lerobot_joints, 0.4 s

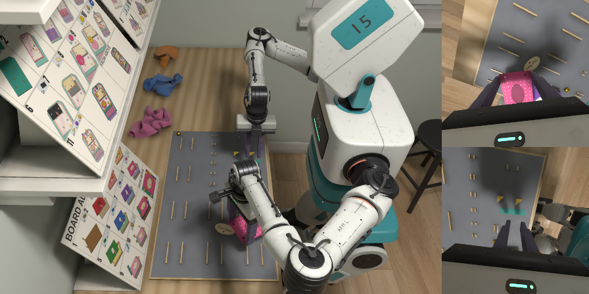R joints 97 38 -94 130 94 -86 1, 316 -116 882, 0 0 -100, -100 -1 0, 28. L joints 102 52 -102 125 95 -84 -76, 366 198 880, 1 0 -100, 53 -85 0, 87. Torso joints 304. Base. Camera 417 828 1863, 1 -70 -71, -100 -2 1
{"right_j1.pos": 96.9, "right_j2.pos": 38.0, "right_j3.pos": -94.3, "right_j4.pos": 129.8, "right_j5.pos": 94.4, "right_j6.pos": -86.5, "right_j7.pos": 1.1, "right_grip.pos": 22, "left_j1.pos": 102.5, "left_j2.pos": 52.2, "left_j3.pos": -102.0, "left_j4.pos": 125.0, "left_j5.pos": 94.6, "left_j6.pos": -84.1, "left_j7.pos": -76.0, "left_grip.pos": 68, "t1.pos": 304.2, "forward.pos": 0.0, "left.pos": 0.0, "turn_left.pos": 0.0}

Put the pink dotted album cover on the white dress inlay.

{"right_j1.pos": 96.9, "right_j2.pos": 37.9, "right_j3.pos": -94.3, "right_j4.pos": 129.8, "right_j5.pos": 94.4, "right_j6.pos": -86.5, "right_j7.pos": 1.2, "right_grip.pos": 22, "left_j1.pos": 103.6, "left_j2.pos": 39.3, "left_j3.pos": -102.8, "left_j4.pos": 122.4, "left_j5.pos": 96.7, "left_j6.pos": -81.2, "left_j7.pos": -21.0, "left_grip.pos": 59, "t1.pos": 304.4, "forward.pos": 0.0, "left.pos": 0.0, "turn_left.pos": 0.0}
